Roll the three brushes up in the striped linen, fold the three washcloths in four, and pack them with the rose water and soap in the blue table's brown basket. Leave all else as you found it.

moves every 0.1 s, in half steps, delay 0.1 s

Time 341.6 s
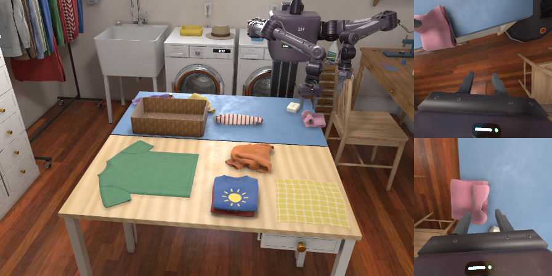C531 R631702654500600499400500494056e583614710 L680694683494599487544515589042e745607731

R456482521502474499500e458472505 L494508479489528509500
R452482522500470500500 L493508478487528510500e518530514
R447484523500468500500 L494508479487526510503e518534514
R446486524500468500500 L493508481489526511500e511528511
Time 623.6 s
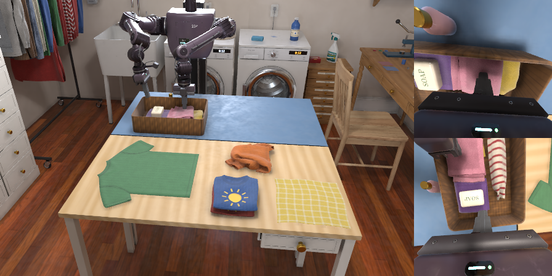C531 R424686653520598493489495401000e395609733 L470706662499600495599500490000e522613717

hold
L502500503
L502504503
L502506503
L501506502
L501506502
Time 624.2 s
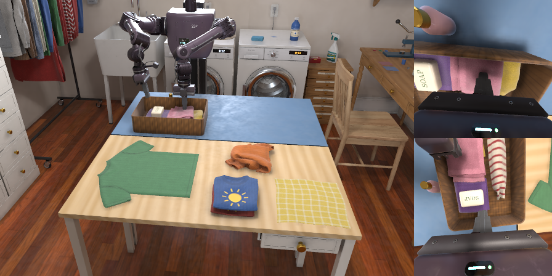C531 R424685653520598493488495401000e395609733 L470707662499600495599500490000e522614717

L502506503
L502506503
L502506503
L501506502
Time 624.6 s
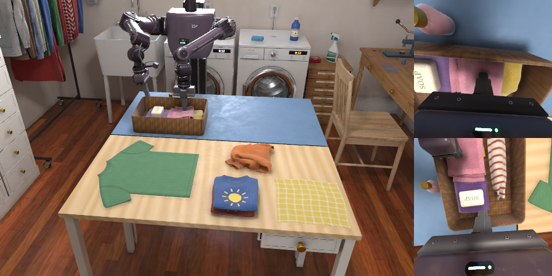C531 R424686653520598493488495401000e395609733 L470709662499600495599500490000e521615716

L501506502
L502508503
L502508503
L502508503
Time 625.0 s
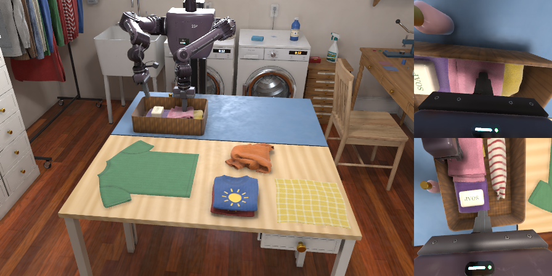C531 R424685653520598493488495401000e395609733 L470710662499600495599500490000e521616716

L502508503
L502508503
L502508503
L502508503
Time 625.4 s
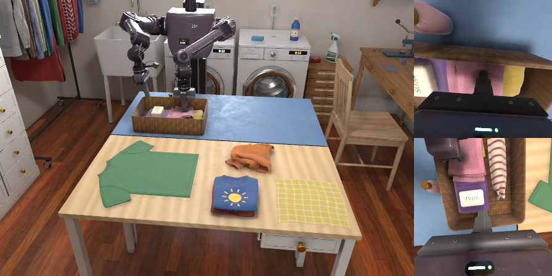C531 R424685653520598493488495401000e395609733 L470712662499600495600500490000e521617716

L502510503500502500500
L502498503500500500500
hold
L502500503500500500500
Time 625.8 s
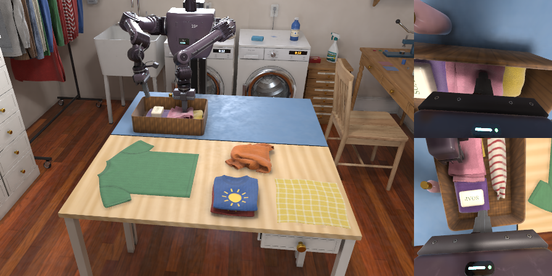C531 R424685653520598493488495401000e395609733 L470712662499600495599500490000e521617716

hold
hold
hold
R502492509497490502508 L502476503
R503488513494478505513 L502452503500502500500
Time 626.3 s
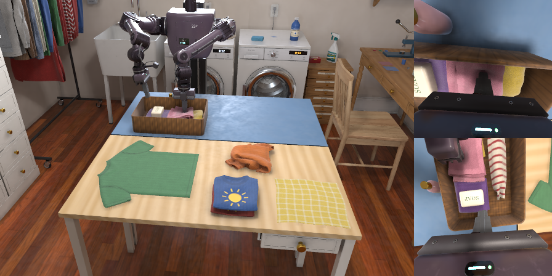C531 R424685653520598493489495401000e395609733 L470712662499600495599500490000e521617716

R503486518493474508500 L504444505
R504488522492472509519 L504446505500500500508
R506490524492472509500 L508450507501500502500
R510490525493472508506 L509452508500500503518
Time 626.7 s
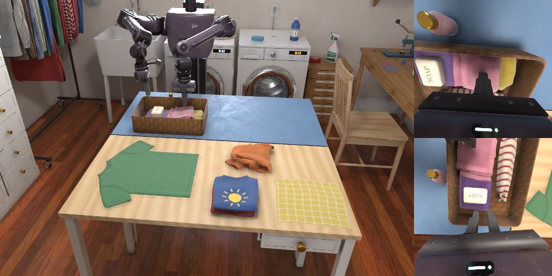C531 R425683657516598491510489401019e392606735 L470700662499600495599500489000e522611717

R512490529493470508500 L516454511501500504500
R514490532492470509506 L521456511501500504521
R516492533492468509500 L525458513501500507500
R519494534493468511506 L528462514501500507509
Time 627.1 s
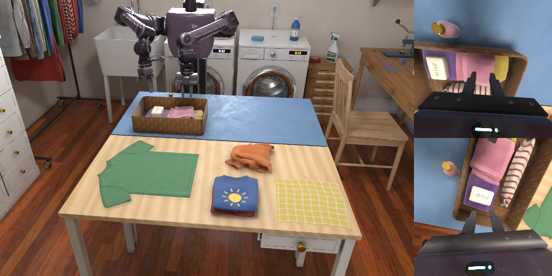C531 R427681663512599488533485407031e388602738 L473690664496600495599503489030e529605719

R520496535493466511500 L529466515501500507500
R520498535495466509505 L532468516502500509508
R521500537496466511500e505482506 L535470519502500509500
R524500537494466512505 L537470522502500509507
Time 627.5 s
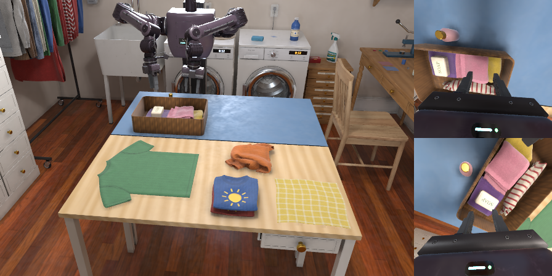C531 R431681670507599486557484419042e385599741 L480683667490599496599510489047e540601720

R527498538494464512500 L541472524502500509500
R527500538496466511503 L542474525501500512506
R527500538496466511500 L542478525503500513500
R527500535496466511500 L544482527504502512505
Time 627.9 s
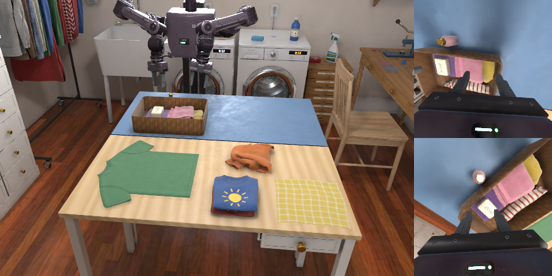C531 R437681678503599483577487438050e386595743 L489677672482598496598518489060e554599725

R526502533497468510500 L542484528503502513500
R524502532496468508504 L542488528503500513505e559508530
R525504529496470508500 L543492530504500515500e557512532
R524508527499470508500 L542494531505500516504e557518534
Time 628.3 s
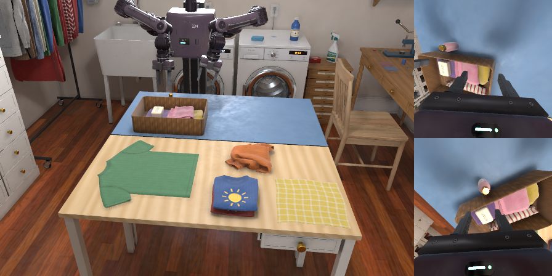C531 R443682684500598481591492460054e388592744 L499675677472596499596528489070e569601731

R521516524499472508500 L542496531505500519500
R520520522499472506500 L541496534504502522503
R520524522499472506500e518498491 L541494534506502524500
R519524521499476506500 L539496533507502522500
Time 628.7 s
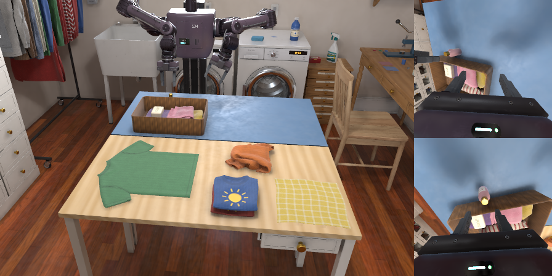C531 R448685689499598480598497481054e390592743 L508674684457590502590543490077e583606740

R510514513498486504500 L523498523505500514500
L506498511501500504500
R497500502
R497500502502500499500 L496498501
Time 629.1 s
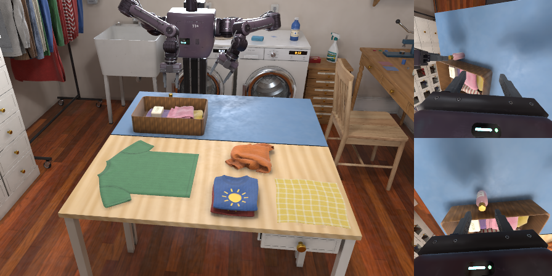C531 R450688691498598479599500490054e393591742 L513673687450586505586551491077e591611747

hold
hold
hold
hold
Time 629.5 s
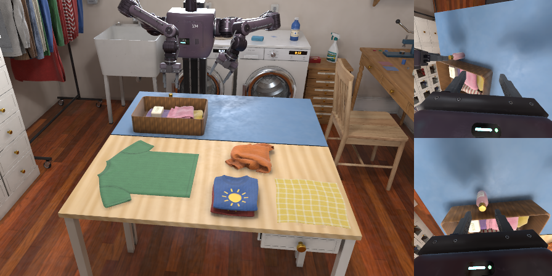C531 R450688691498598480599500490054e393591742 L513673687450586505586550490077e591611747

R496498501 L496498501
R494498499
R496498501 L496498501
hold
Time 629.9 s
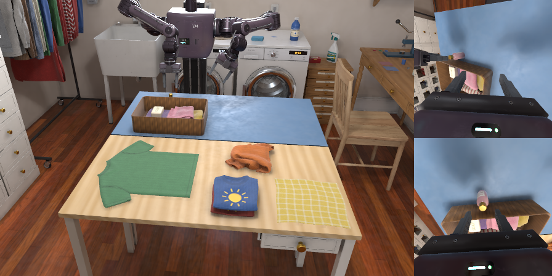C531 R450688691498598480599500490054e393591742 L512673687450586505586550490077e590611747

hold
hold
R498506501
R497516500498500501497
R498526497
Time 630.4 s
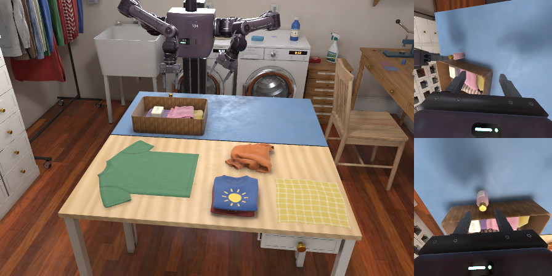C531 R450689691498598480599500490054e393592742 L512673687450586505586550490077e590611747

R499530496
R498534497
R496534495500500500495
R498528497
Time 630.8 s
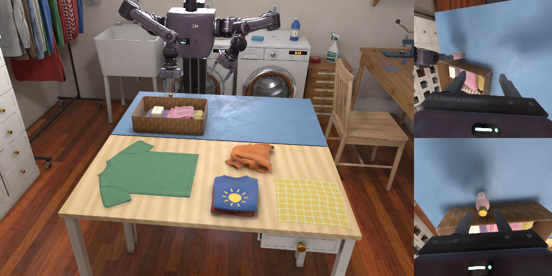C531 R450696689497598479599500490046e394595739 L512673687450586505586550490077e590611747

R499518498
R498508501
hold
hold
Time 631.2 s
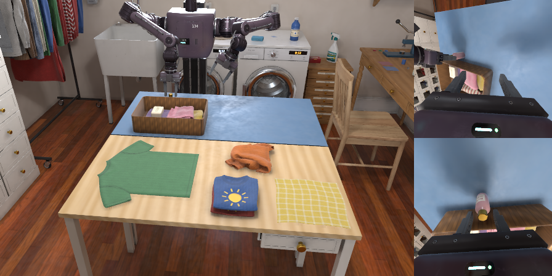C531 R450700689497598479599501490046e395598737 L512673687450586505586550490077e590611747

hold
R498498501500500500495
hold
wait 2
R498500504499500498495
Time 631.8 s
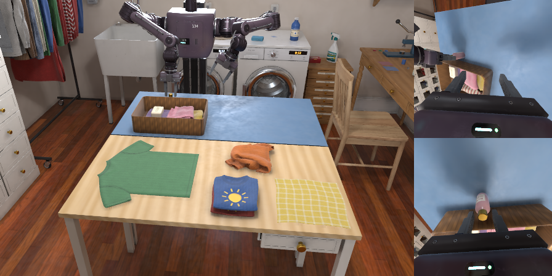C531 R450700689497598480599501490041e395598737 L512673687450586505586550490077e590611747

hold
R497498502500500500495
R498498501
R498498501500500500495
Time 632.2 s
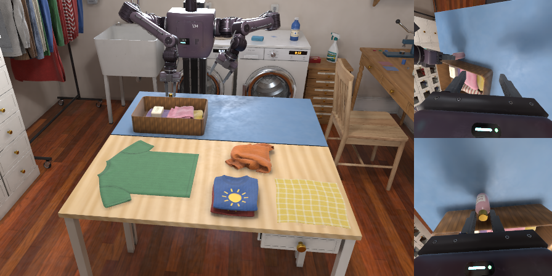C531 R449700689498598479599500490031e394598738 L512673687450586505586550490077e590611747

hold
R500500503500500500495
hold
R498498501500500500495
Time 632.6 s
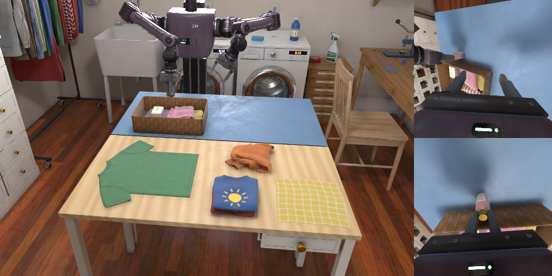C531 R450700689497598479599500490021e395598737 L512673687450586505586550490077e590611747

R497498502
R497498502500500500495
hold
hold
hold
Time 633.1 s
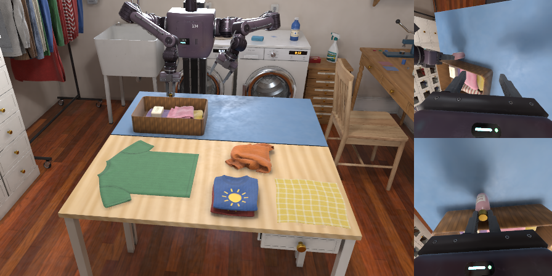C531 R449700689497598480599501490021e395598737 L512673687450586505586550490077e590611747

R500478503499500498500
R500456503
R500444503
R500442503e501472517
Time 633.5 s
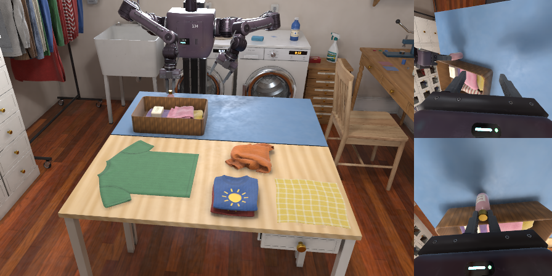C531 R450694689498598479599500490021e394596739 L512673687450586505586550490077e590611747

R497440502498502501500e502470519
R497436502e499472518
R498438501e498476517
R494444499e499478516
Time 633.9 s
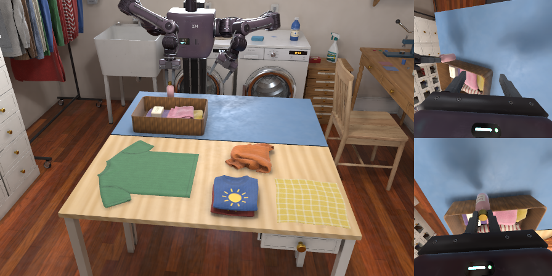C531 R450681689497598478599500489021e393589743 L512673687450586505586550490077e590611747

R491456492e501484512
R487468483e502492506
R476478466e504500499
R465482449e506504495
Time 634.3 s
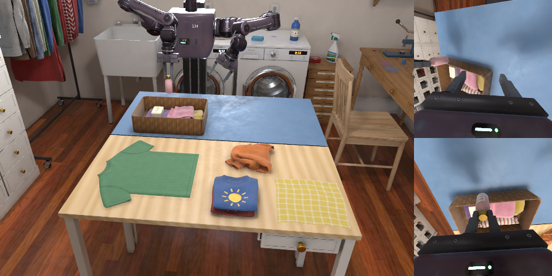C531 R447672686497598479599500489021e393585746 L512673687450586505586550490077e590611747

R461488439e510506490
R461494439e512510486
R462500441e515512483
R464502444e517514482
